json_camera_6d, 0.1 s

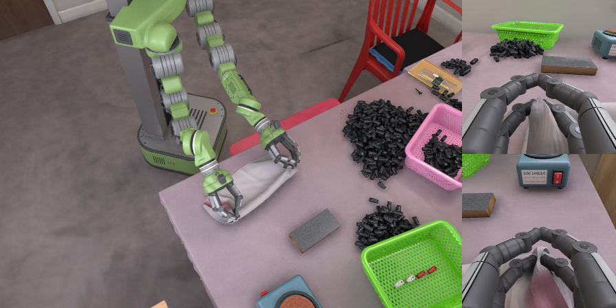R 10 188 1084, 46 89 4, -84 45 -30, 0, tips 18 -3 146, 18 5 148, -18 7 144, -18 -9 144. L 213 27 1187, 60 76 -24, -79 51 -33, 0, tips 18 3 146, 18 -6 148, -18 -7 148, -18 6 148. Camera 1087, 0 -55 -84
{"right": {"position": [0.010, 0.188, 1.084], "rotation": [0.288, -0.104, -0.952, -0.838, 0.454, -0.303], "gripper": 0.000, "thumb": [0.018, -0.003, 0.146], "index": [0.018, 0.005, 0.148], "middle": [-0.018, 0.007, 0.144], "ring": [-0.018, -0.009, 0.144]}, "left": {"position": [0.213, 0.027, 1.187], "rotation": [0.131, -0.392, -0.911, -0.790, 0.514, -0.334], "gripper": 0.000, "thumb": [0.018, 0.003, 0.146], "index": [0.018, -0.006, 0.148], "middle": [-0.018, -0.007, 0.148], "ring": [-0.018, 0.006, 0.148]}}

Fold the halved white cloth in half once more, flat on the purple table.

{"right": {"position": [0.007, 0.178, 1.076], "rotation": [0.270, -0.128, -0.954, -0.843, 0.448, -0.298], "gripper": 0.001, "thumb": [0.018, 0.029, 0.122], "index": [0.018, -0.043, 0.105], "middle": [-0.018, -0.032, 0.114], "ring": [-0.018, 0.032, 0.114]}, "left": {"position": [0.212, 0.019, 1.178], "rotation": [0.130, -0.394, -0.910, -0.790, 0.514, -0.335], "gripper": 0.000, "thumb": [0.018, -0.030, 0.121], "index": [0.018, 0.042, 0.106], "middle": [-0.018, 0.042, 0.106], "ring": [-0.018, -0.042, 0.106]}}
